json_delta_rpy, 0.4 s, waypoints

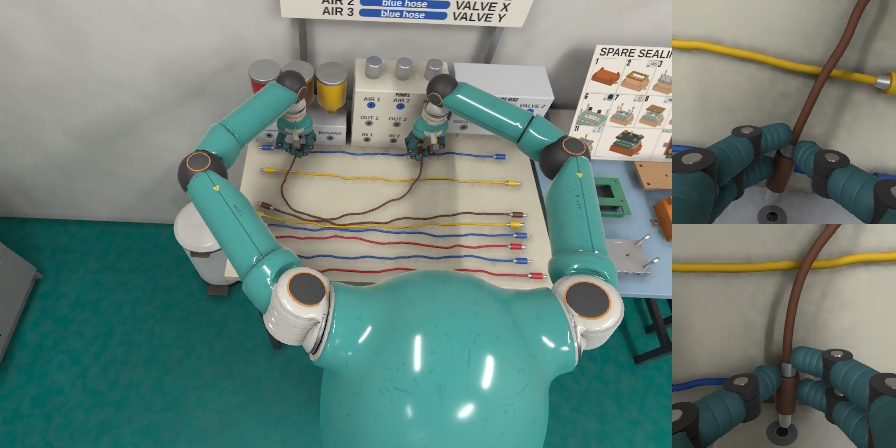R 605 -58 38, 6 0 -100, -9 100 -1, 7, tips 0 -11 144, 12 12 146, -12 14 146. L 601 284 40, 6 -1 -100, -8 100 -1, 5, tips 0 14 144, 12 -3 146, -12 -13 146. Base. Camera -169 184 951, 51 -1 -86, 2 -100 2

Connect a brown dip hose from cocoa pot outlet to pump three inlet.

{"right": {"position": {"x": 4.0, "y": -1.9, "z": 0.0}, "rotation": {"roll": 0.1, "pitch": 0.3, "yaw": -0.4}, "grip": 0.00, "thumb": {"thumb_x": 0.0, "thumb_y": 13.6, "thumb_z": -6.2}, "index": {"index_x": 0.0, "index_y": -12.0, "index_z": -5.2}, "middle": {"middle_x": 0.0, "middle_y": -12.9, "middle_z": -4.9}}, "left": {"position": {"x": 10.1, "y": -3.8, "z": -2.0}, "rotation": {"roll": -0.2, "pitch": -1.0, "yaw": 10.3}, "grip": 0.00, "thumb": {"thumb_x": 0.0, "thumb_y": -14.8, "thumb_z": -6.3}, "index": {"index_x": 0.0, "index_y": 12.0, "index_z": -6.3}, "middle": {"middle_x": 0.0, "middle_y": 12.9, "middle_z": -5.0}}, "base": {"forward": 0.0, "left": -0.2, "turn_left": 0.0}}
